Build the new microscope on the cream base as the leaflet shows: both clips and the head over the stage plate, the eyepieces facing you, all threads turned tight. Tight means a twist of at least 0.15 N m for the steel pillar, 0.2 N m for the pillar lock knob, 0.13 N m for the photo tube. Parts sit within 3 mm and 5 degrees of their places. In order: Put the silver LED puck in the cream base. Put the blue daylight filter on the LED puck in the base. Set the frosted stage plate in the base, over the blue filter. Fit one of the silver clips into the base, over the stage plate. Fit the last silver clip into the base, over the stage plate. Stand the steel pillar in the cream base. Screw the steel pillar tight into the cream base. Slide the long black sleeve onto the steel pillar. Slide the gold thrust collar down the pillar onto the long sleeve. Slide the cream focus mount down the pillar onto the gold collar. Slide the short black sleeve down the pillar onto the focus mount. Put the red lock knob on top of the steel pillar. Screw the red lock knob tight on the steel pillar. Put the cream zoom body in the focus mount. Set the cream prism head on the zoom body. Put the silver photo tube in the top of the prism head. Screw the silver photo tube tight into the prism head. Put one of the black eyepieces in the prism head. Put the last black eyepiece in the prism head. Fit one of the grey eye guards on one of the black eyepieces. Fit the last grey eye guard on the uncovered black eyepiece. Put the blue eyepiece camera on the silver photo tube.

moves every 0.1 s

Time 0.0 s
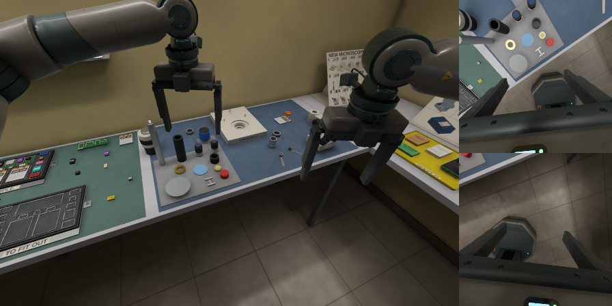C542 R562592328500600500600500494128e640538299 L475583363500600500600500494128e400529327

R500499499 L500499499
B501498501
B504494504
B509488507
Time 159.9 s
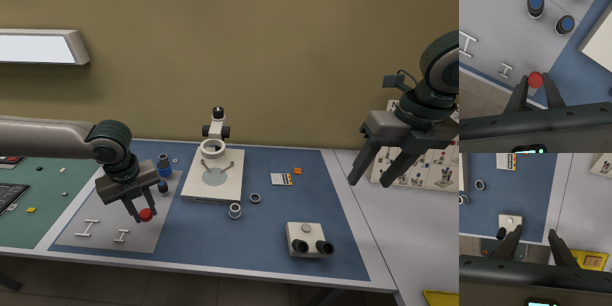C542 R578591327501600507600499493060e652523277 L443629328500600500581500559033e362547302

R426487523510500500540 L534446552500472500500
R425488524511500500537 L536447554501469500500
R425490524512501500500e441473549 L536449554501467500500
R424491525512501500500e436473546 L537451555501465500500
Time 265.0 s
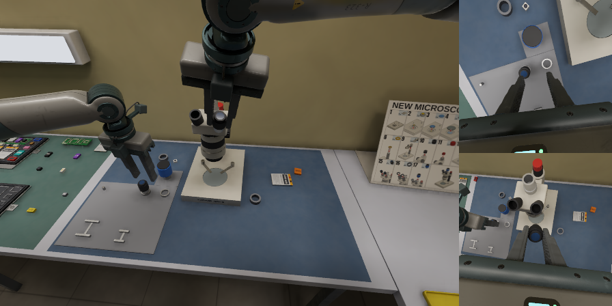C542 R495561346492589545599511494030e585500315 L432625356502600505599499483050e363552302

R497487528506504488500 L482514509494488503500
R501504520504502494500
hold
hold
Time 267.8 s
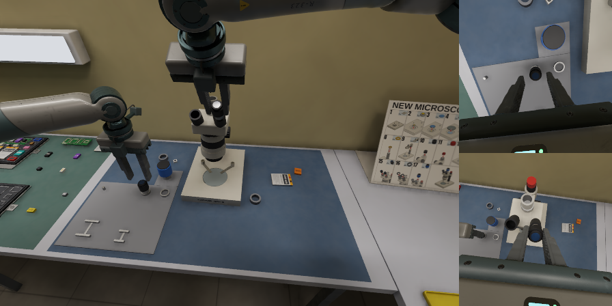C542 R494563356505587550600499491030e575500316 L427628358500600500600500494050e363553302

hold
hold
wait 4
R502498498
hold
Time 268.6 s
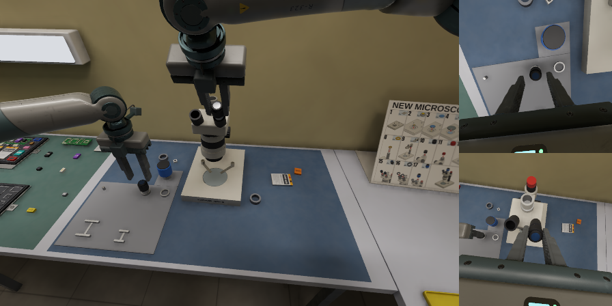C542 R494564356505587550600499491030e575500316 L427628358500600500600500494050e363553302

hold
hold
R501503501
R501507503
R502510505
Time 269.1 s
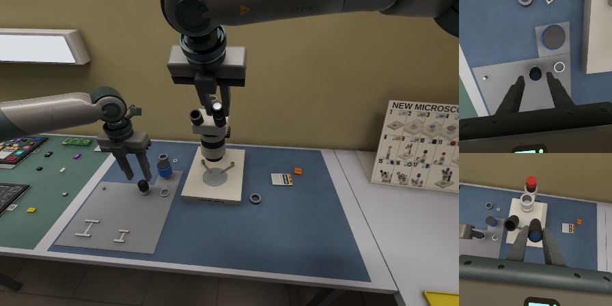C542 R494565357505587550600499491030e576501317 L427628358500600500600500494050e363553302

R502509504
R501505502
R501502500500500500513
hold
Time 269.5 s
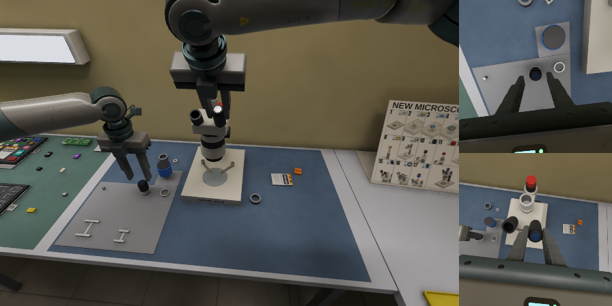C542 R494567358505587550600499491035e576502318 L427628358500600500600500494050e363553302

hold
hold
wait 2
L501511499
R501499499 L501524499
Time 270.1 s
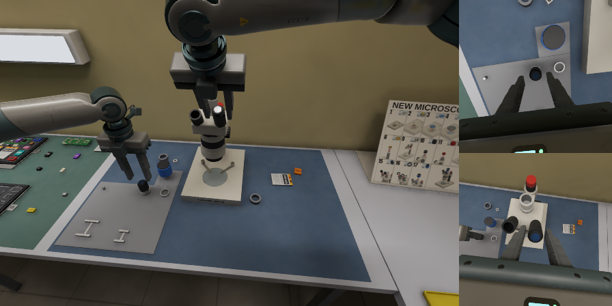C542 R494567358505587549600499491043e575502318 L427629358500600500600500494050e363554302

L501532499
L500530500e502510503
Re500499499 L500519499e502506502
L501509499
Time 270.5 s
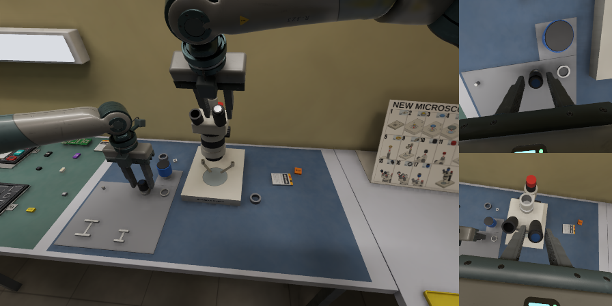C542 R494567358505587549600499491043e575502317 L426639358500600500600500494050e364557303

hold
hold
hold
L500498499500500500460
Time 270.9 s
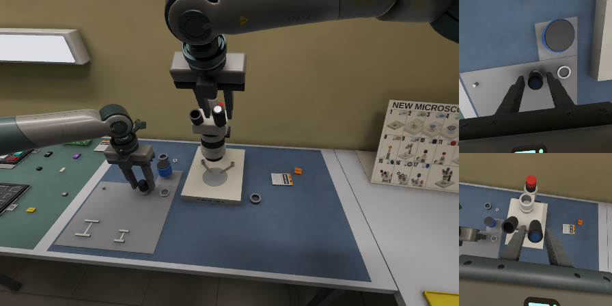C542 R494567358505587549600499491043e575501317 L427640358500600500600500494050e364558303

L500498499500500500460
L500498499500500500461
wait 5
L502498499
hold
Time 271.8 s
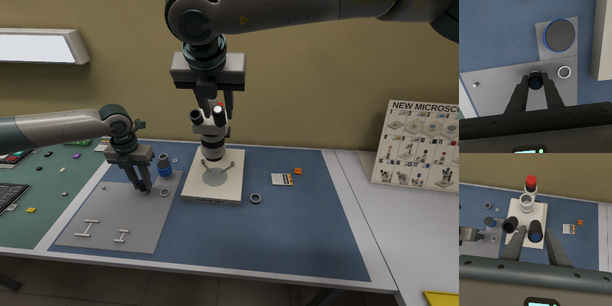C542 R494567358505587549600499491043e575501317 L427640358500600500600500494030e364558303

hold
hold
hold
R500482489500501501500 L500480499
R501465480499503501500 L501460498
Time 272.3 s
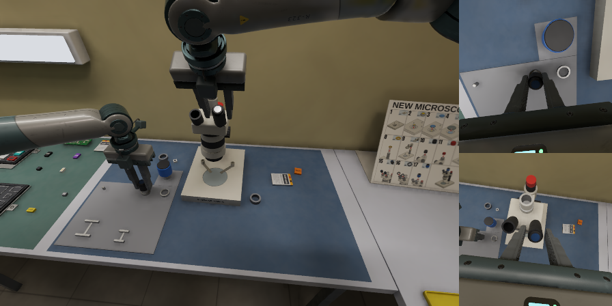C542 R494566358505587549600499491043e575501317 L427639358500600500600500493030e364557303

R511449472495510501500 L505439498503500500500
R524449472491517502500 L510429496505500500500e500471498
R542467483488524503500 L518426496508500499500e502469499
R554493495487528505513 L526427495510500499500e505467501
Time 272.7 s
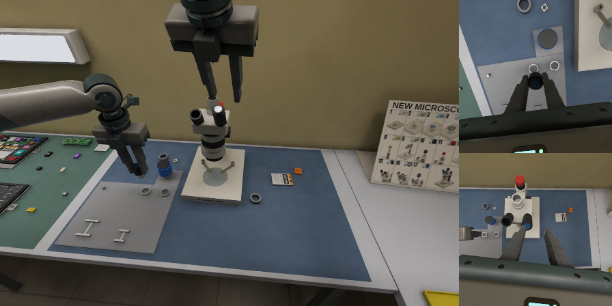C542 R501550350511591541597500474043e579493311 L430616358501600506600500494030e363548302

R557525504485532507500 L534430493512501499500
R552548507484535509500 L539432492513501499500
R540565506485536511500e532541517 L542433491514501499500
R528573504486536512500e530545517 L545434491514500498500
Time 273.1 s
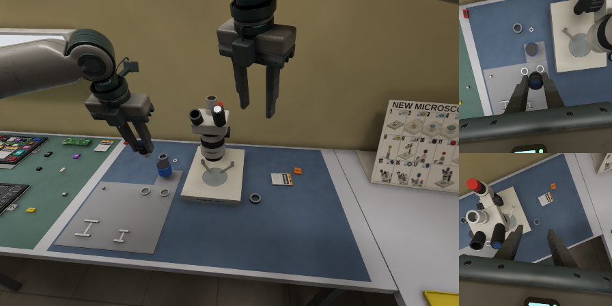C542 R519563352513598517578500438056e591502314 L442592356501598521600500493030e366537303

R517578501489534512500e529547515 L547436490514501498500
R510579500491530512500e525550515 L550438490514501498500
R505580499494522510500e520550514 L552440490514501498500
R502580499496514507500e514549513 L554442491513501498500
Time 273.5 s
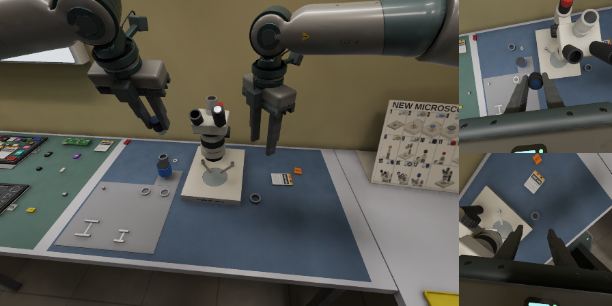C542 R523591353503600501550500413056e600518320 L459570353503592538600500492030e376523308

R501580498e507547513 L553450493511501498500
R500579498e501546513 L550461497509501499500
R500576498e499546512 L537483504506500499500
R500570499e498543510 L523501508504500499500
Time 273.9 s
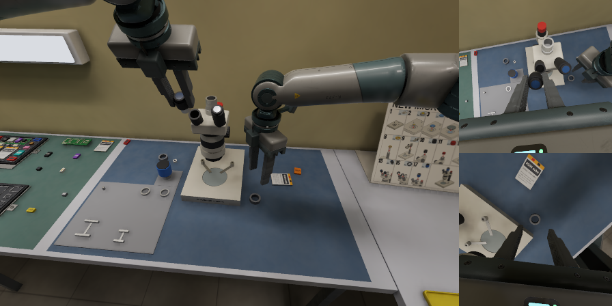C542 R523619353500600499545499411056e601534324 L476556353504587548600500491030e390511314

R500559499e496536508 L510509508
R499545499
R499526499
R500511498
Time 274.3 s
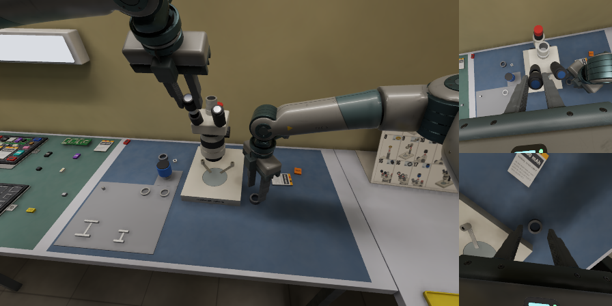C542 R523638352500600499545499411056e600545326 L478559355505587550600499491030e392512315

hold
hold
hold
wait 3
R500499500
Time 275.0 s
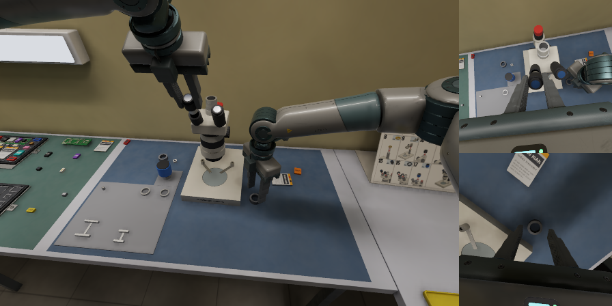C542 R523638353500600500545500411056e600545326 L478559355505587550600499491030e391513315

hold
hold
hold
L500502500
L500506502
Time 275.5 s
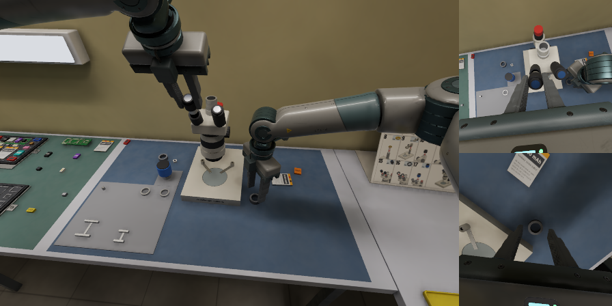C542 R523638353500600500545500411056e600545326 L478559355505587550600499491030e391513315

L500508503
L501507503
L501506503
L501506502
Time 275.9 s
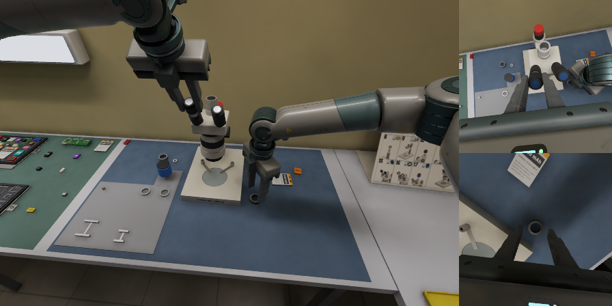C542 R523638353500600500545500411056e600545326 L478562357505587550600499491030e391515316

L501504501
hold
hold
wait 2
L501503501
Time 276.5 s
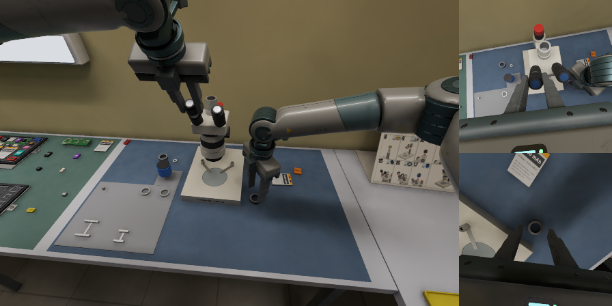C542 R523638353500600500545500411056e600545326 L478563357505587550600499491030e391515317

L501507503
L501510505
R500499499 L501509505
L501506503
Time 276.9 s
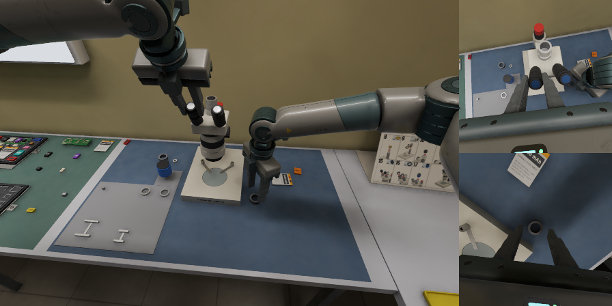C542 R523638353500600500545500411056e600545326 L478566359505587550600499491030e391517318

L501503501500500501512
L501500499
hold
hold
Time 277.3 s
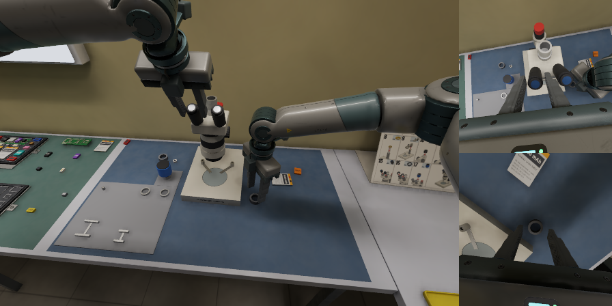C542 R523638353500600500545500411056e599545326 L478567360504587550600500491042e392518318

hold
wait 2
R501508499500501500500
R501517499
R501524499 L500499499
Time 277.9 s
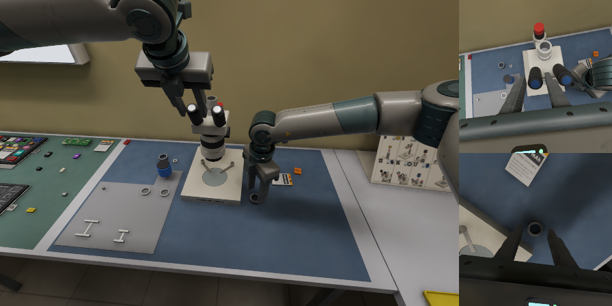C542 R523642353500600499544499410056e599547327 L478567360504587550600500491042e392518318

R500523500
R501515499
R500507499
R501501499
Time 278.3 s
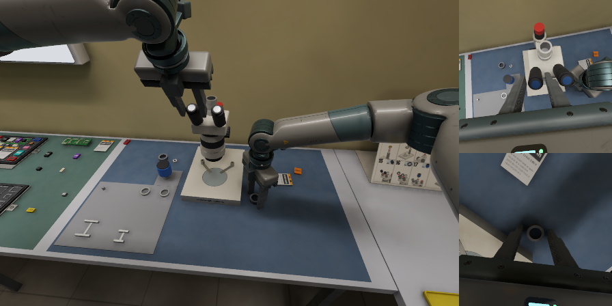C542 R523647353500600500544499410056e599551327 L478567360504587550600500491042e392518318

hold
R501499499501500500460
R500499499501500500460
R500499499500500500460
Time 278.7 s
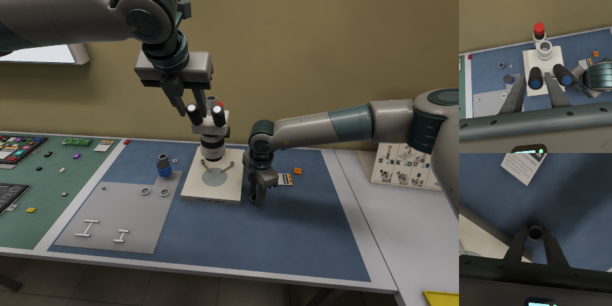C542 R523647353500600500544500410036e599551327 L478567360504587550600500491042e392518318

R500499499500500500490
R500499499500500500490
R500499499500500500490
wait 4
R501479499 L499484490
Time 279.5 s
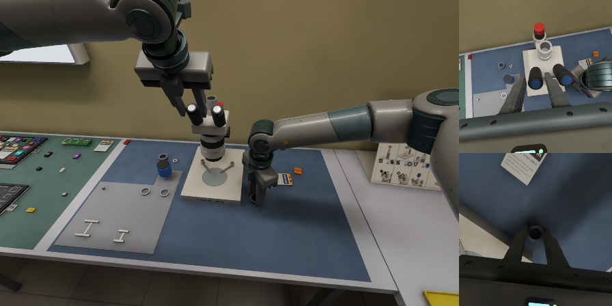C542 R523647353500600500544500410036e599551327 L478567360504587550600500491042e392518318

R501457499 L498469484500499500500
R500434500e505460494 L496459490499497500500e501478490
R500423498e504455492 L493463505497495500500
R500418499e503453490 L487481531494492500500
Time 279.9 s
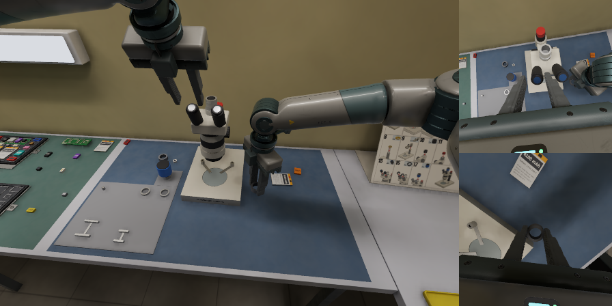C542 R523628353500600500544500410036e600539325 L477556357503587549600500494042e392511315

R500416500500499500500e501454489 L479501550492489500500
R500416500501493497500e495453489 L473522559491486500500
R500416499503486493500e487451489 L469535558491485500513
R497416498506477489500e478449489 L466545551491484500500
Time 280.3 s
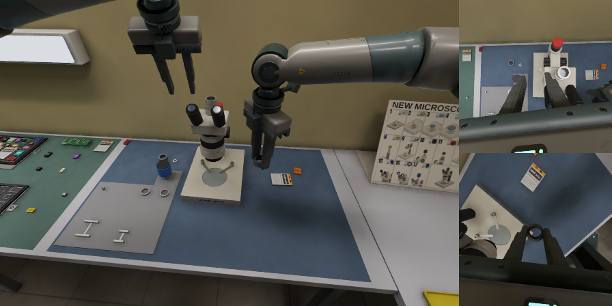C542 R523599353503600502551500414036e600522321 L468560375497592538600499509042e393516318

R492416498509470487500e473448487 L464552545491483499500
R484417496512465486500 L463557539490482498500
R476420495515462486500 L463560535490482498500
R465426493517461488500 L463563530490482497500
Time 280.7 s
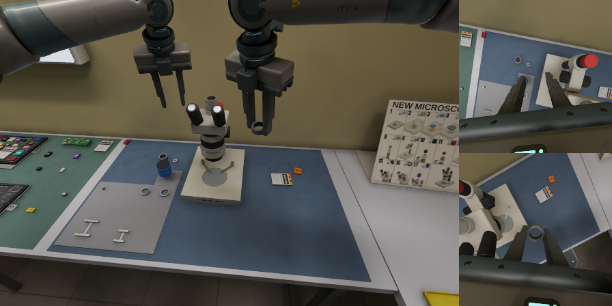C542 R518570352514597519580500440036e591504315 L455579390493597525595500530056e393527323

R454434492517462490500 L464564526490482497500e501536510
R445453492516467493500 L464566522491482496500e500537509
R442474494514472495500 L465567520491483496500e501535507
R454501502511480498500 L466569517492484495500
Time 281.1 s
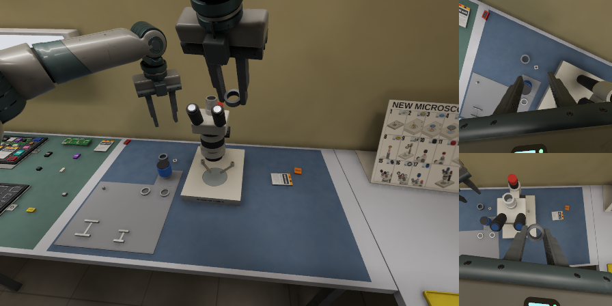C542 R501552350510590543598499478036e578493311 L442602399494599511587500550055e393540326

R472519510507486499500 L468569514493485495500
R490520510 L472567510494487496500
L477563506495489497500
R501502500 L486553502497493498500
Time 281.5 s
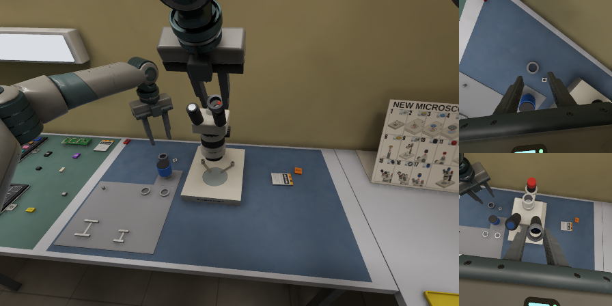C542 R493557352505587550600499491036e575495313 L432626403499600501577501563055e393553326

L493541500499496499500e505522503
Re499499500 L498525499
hold
L501501499501500500500
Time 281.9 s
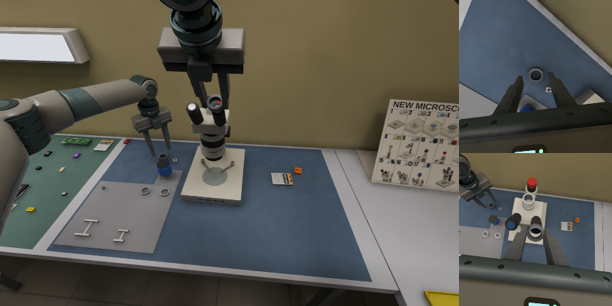C542 R493557352505587550600499490036e574495313 L430638403500600500575501566055e393558327

hold
R501499499
hold
hold
hold
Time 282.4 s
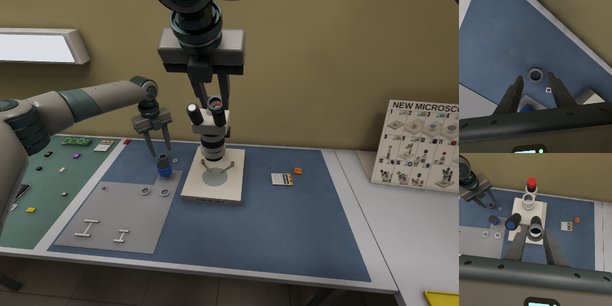C542 R493557352505587550600499490036e574495313 L430638403500600500575500566055e393558327

R502499499
hold
hold
hold
R502502500501499500500
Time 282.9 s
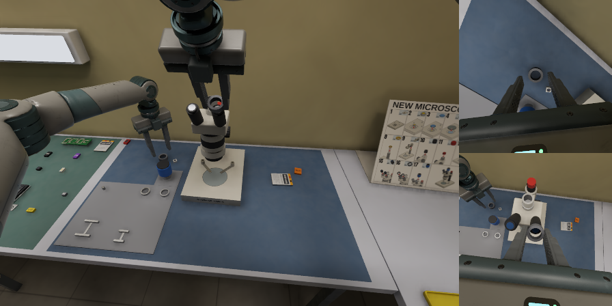C542 R493557353505587550600500490036e575495313 L430638403500600500575500566055e393558327

R502504501
R502506502
R502507503
R502507503
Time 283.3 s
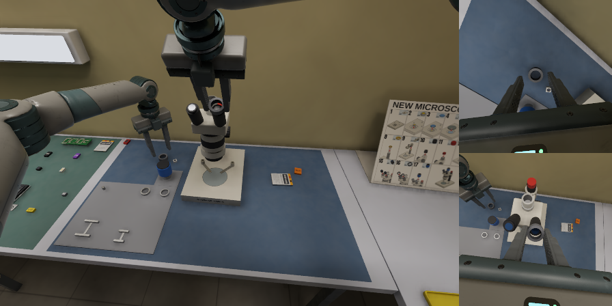C542 R494560354505586550600500491036e575496314 L430638403500600500575500566055e393558327

R502507503
hold
hold
hold
